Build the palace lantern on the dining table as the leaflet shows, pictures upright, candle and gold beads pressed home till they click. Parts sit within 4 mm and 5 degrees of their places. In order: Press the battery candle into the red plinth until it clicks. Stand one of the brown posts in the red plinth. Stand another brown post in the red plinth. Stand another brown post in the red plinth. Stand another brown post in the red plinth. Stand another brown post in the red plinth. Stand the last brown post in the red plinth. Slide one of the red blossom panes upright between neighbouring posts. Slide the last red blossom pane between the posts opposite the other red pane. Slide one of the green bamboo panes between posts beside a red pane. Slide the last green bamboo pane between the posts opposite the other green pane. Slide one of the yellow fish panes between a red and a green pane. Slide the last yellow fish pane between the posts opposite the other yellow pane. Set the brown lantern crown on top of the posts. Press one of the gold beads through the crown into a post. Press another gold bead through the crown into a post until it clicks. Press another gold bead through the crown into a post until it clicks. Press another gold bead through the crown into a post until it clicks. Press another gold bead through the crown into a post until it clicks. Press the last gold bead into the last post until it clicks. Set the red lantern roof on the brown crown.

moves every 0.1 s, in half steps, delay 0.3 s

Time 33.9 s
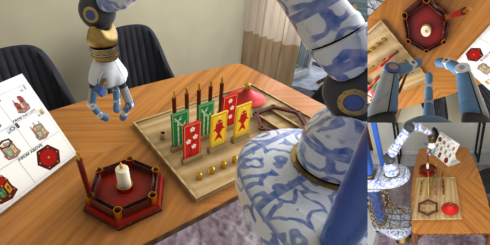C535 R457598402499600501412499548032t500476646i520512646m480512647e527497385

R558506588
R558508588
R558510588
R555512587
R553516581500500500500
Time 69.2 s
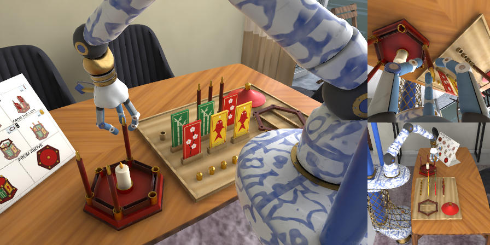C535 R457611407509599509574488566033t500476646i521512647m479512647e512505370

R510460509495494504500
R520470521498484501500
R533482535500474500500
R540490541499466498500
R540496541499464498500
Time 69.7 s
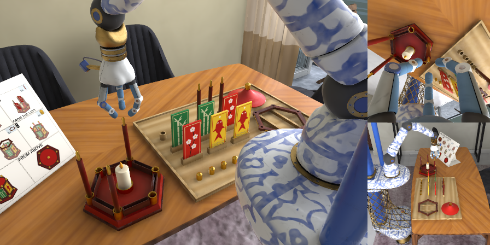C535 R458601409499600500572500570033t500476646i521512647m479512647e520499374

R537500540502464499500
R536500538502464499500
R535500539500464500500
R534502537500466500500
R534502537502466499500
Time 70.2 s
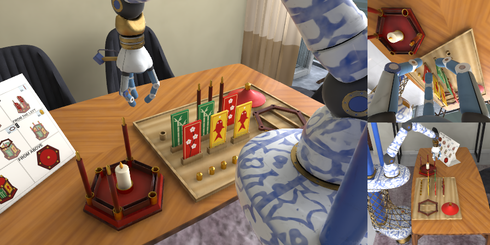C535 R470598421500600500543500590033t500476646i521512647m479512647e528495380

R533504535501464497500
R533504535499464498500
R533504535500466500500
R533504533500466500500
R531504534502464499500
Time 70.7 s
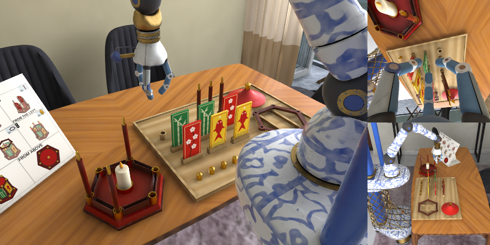C535 R479598430500600500511500599033t500476646i521512647m479512647e533494386

R531504534502464499500
R533504533500466500500
R533504533500466500500
R531506534500464500500
R531506536501464497500
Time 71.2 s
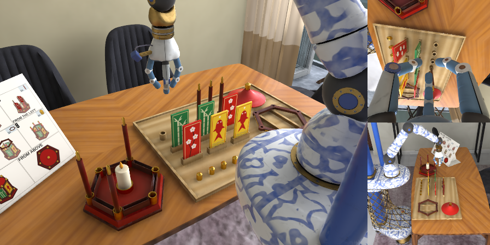C535 R487599438500600500481500598033t500476646i521512647m479512647e537494390

R533506535501464497500
R533506535500466500500
R533506535500466500500
R534506537502464499500
R536508538502464499500
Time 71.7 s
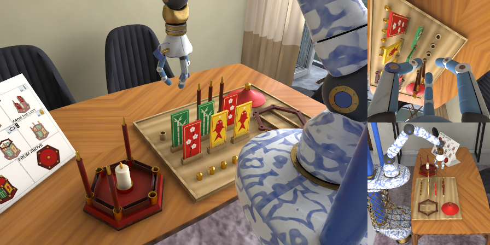C535 R495600448500600500450500587033t500476646i521512647m479512647e541494396

R536510538500464500500
R537514540500466500500
R538518542500466500500
R537520540502468499500
R529524530502478499500
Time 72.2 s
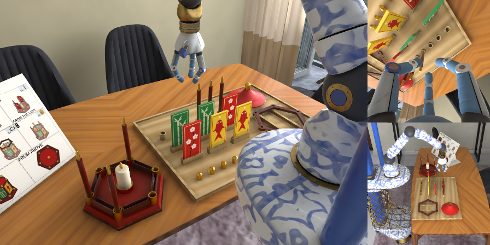C535 R506602459500600500422500563033t500476646i521512647m479512647e548497403

R516522516500488500500
R506516506
hold
R500502500502500499500
hold
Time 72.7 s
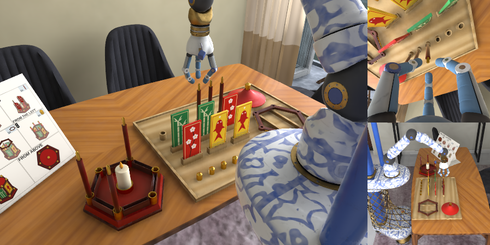C535 R512607465499600499412500548033t500476646i521512647m479512647e551500409

hold
hold
R501520497
R501540497
R500552500
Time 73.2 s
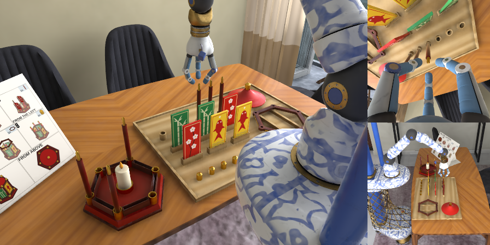C535 R512607466500600500412500548033t500476646i521512647m479512647e550500409

R500554500
R500546500
R500534500
R502520499
hold
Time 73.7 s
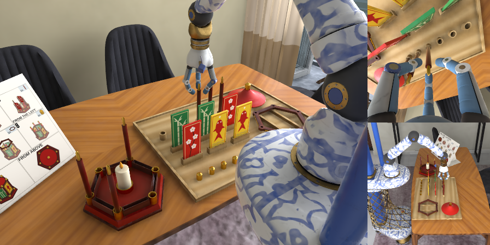C535 R512619465500600500412500548033t500476646i521512647m479512647e548505413

hold
hold
Rt500505500i495497500m505497500
R500504500t500511500i490494500m510494500
Ri492495500m508495500
R500504500t500508497i489494495m511494495
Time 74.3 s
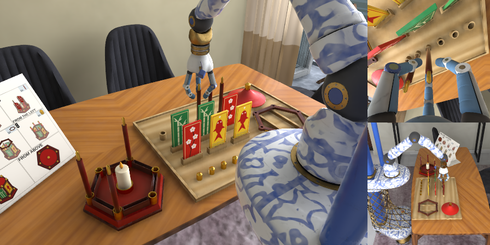C535 R513621465500600500412500548032t500476646i521512647m479512647e548506414

Rt500501500i498499500m502499500
R500502500t500504499i495497498m505497498
R500500500t500513494i484491491m516491491
R500498500t500522487i473484480m527485480
Rt500521487i473484479m527485479
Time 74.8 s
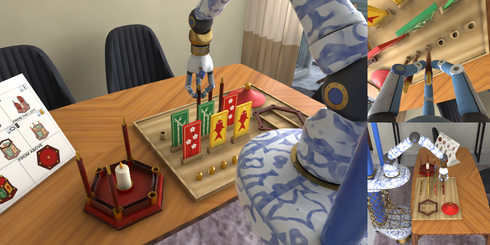C535 R513621465500600500412500548012t500486646i512507646m488507646e548506414

R500498500t500519489i476486482m524486482
R500488500t500517490i478487484m522487484
R500478500t500516491i479488485m521488485
R499466498
R497460497t500515491i480489486m520488486
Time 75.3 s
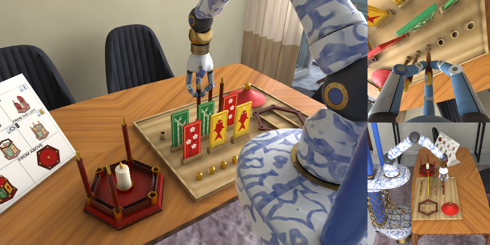C535 R512619465500600500412500548008t500488645i510506646m490506646e548505413

R489460487
R476466472
R458472451i480490487
R441478434i480490486
R431484424
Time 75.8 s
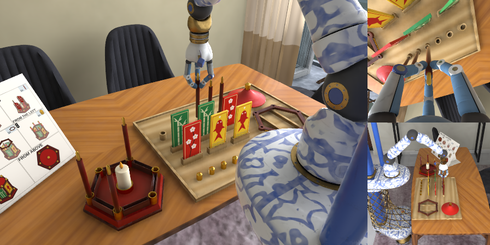C535 R510609462500600500412500548008t500488645i511505646m489506646e549500408

R428490421
R430494420t500516491i479489486m521488485
R432494420
R435496417
R441498410498498501500
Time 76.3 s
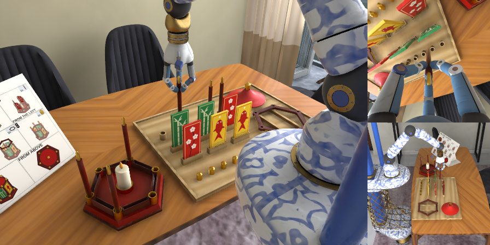C535 R492605443500600501412500548008t500488645i510506646m489506646e542496398

R456498403
R472498400498500501500
R487498395
R497498393
R503500393
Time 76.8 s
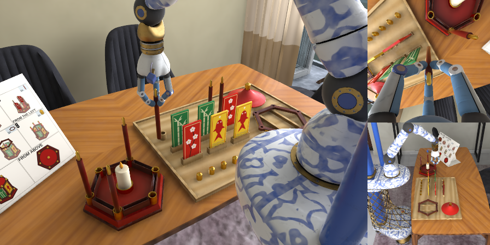C535 R478603418500600500412500547008t500488645i510506646m489506646e536493387

R506502394
R506506394
R506510396
R505518411
R504524431
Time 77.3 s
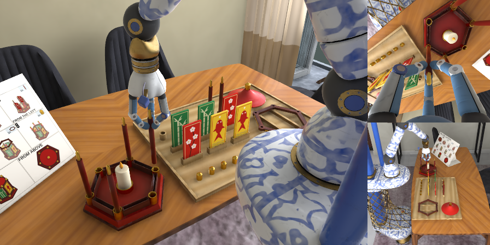C535 R478603392500600501412500547008t500488645i510506646m489506646e537488377

R502528457
R501526478
R500518494
hold
hold
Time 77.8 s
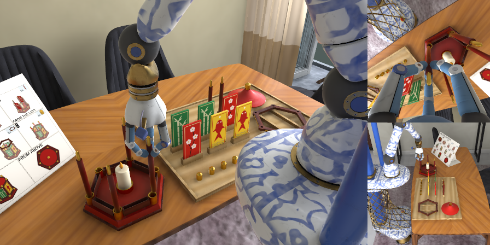C535 R479609373500600500412500547008t500488645i510506646m489506646e535487369

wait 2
R498502501
R496506499502500499500i479490486m521487485
R493510498
R496512499503500501500
R500512500
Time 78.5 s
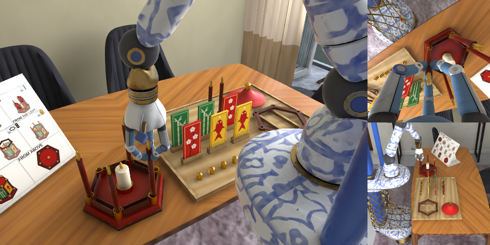C535 R479610373500600500412500547008t500488645i510506646m489506646e534488369

R502512499
R500514500
R500514500
R500512500
R500512500
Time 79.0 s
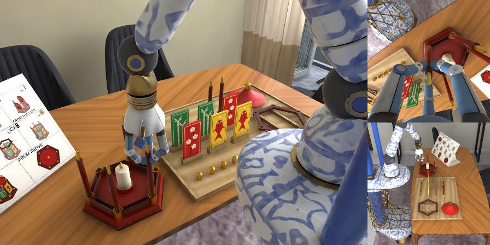C535 R478612373500600502412499547008t500488645i510506646m489506646e532489369

R500514500
R500514500
R500514500
R500514500
R500512500
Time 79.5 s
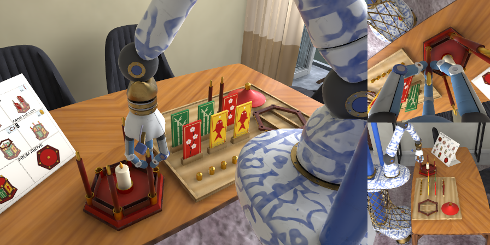C535 R478616373500600502412499547008t500488645i510506646m489506646e529491370

R500508500
R500502500
hold
hold
hold
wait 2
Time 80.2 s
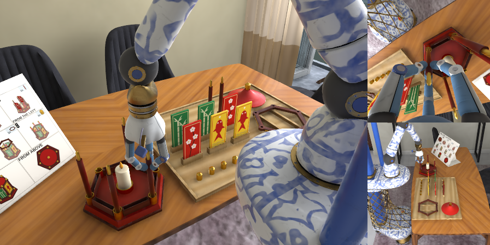C535 R478617373500600502412499547008t500488645i510506646m489506646e529491370

R500502500t500509495i488494493m512492492
R500500500t500501500i499499500m501499500
Rt500499500i501500500m499500500
R500500500t500499500i501501500m499501500
R500498500t500498499i501501499m499501499
R500496500t500498499i502501499m499501499
R500488500t500492500i507504500m493505500
R500480500t500492501i508504501
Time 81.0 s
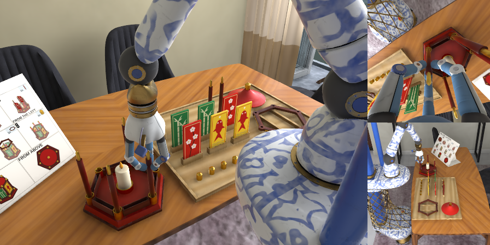C535 R478617373500600502412499547013t500486646i512507646m487507647e529491370

R502470499t500494501i506504501
R503460501
R502450506
R504444511t500499500m499500500
R516450533
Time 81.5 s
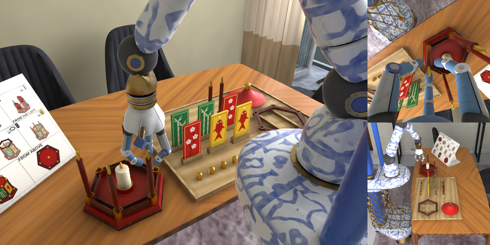C535 R478609373500600502412499547030t500477646i520512646m480512646e534488369

R526462557
R535478577
R540490590499500498500
R542498598
R543502599
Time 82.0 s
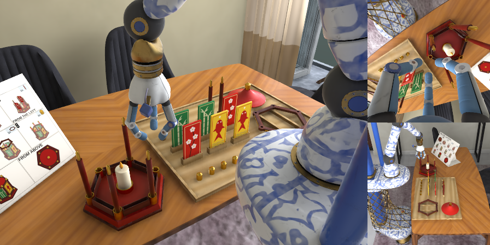C535 R483597384499600501412499547032t500476646i520512647m479512646e545483369

R544506597
R543506595
R542506596
R542506598
R542506598
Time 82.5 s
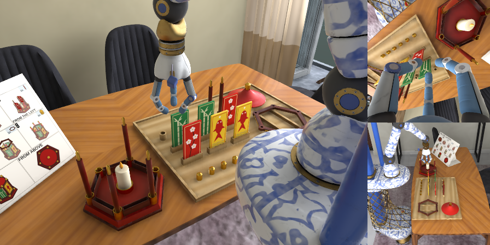C535 R494597407500600500412500547032t500476646i520512647m479512646e548483375

R544508597
R543508595
R543510595
R543510595500500500500
R542512596
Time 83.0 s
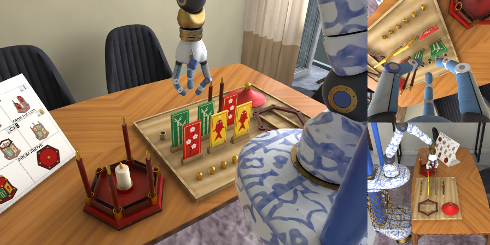C535 R507598436500600500412500547032t500476646i520512647m479512646e551487388

R542514596
R540516592
R536520579
R530522564
R519524542
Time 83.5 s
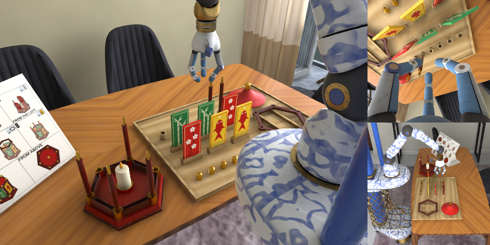C535 R518601462500600499412500547032t500476646i520512647m479512646e552495403

R510522524502500499500
R503516509
R501506504
hold
hold
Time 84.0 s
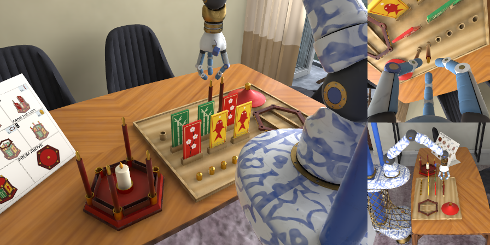C535 R523606472500600499412500547032t500476646i520512647m479512646e553500410

R499502498
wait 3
R499520498
R499540498500502500500
R499554498
R499556498
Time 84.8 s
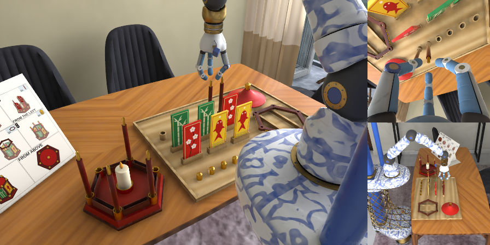C535 R523607472500600500412500547032t500476646i520512647m479512646e553501411

R500548500
R500536500
R502520499
hold
hold
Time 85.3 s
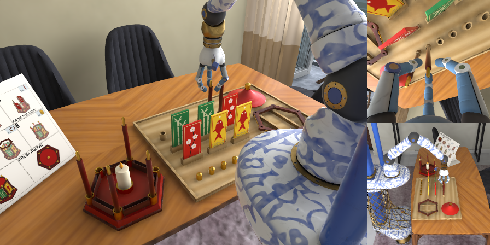C535 R523620472500600500412500548032t500476646i520512647m479512646e550506415

hold
Rt500502500i498498500m502499500
R500504500t500508500i493496500m507496500
Rt500511500i490494500m510495500
R500504500t500502499i496498498m504498498
Rt500512494i483490491m516491491
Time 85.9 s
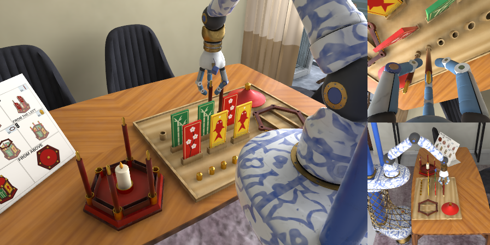C535 R523621472500600500412500548026t500479646i518510647m481510647e550506415

Rt500504500i497498500m503498500
R500500500t500508497i491495495m509495496
Rt500518489i478487483m522487484
R500500500t500526482i469482472m531482472
R500498500t500524484i471483475m529483475
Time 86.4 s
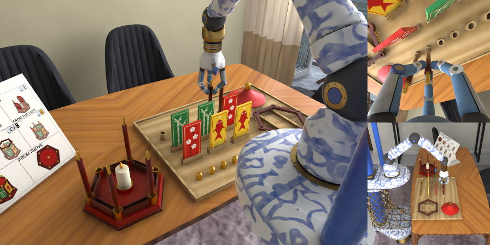C535 R523621472500600500412500548010t500486646i510506646m489507646e550506415

R500488500t500525484i470482474m530482474
R500478500t500525483i470482473m530481473
R500466500
R497458497
R486456490
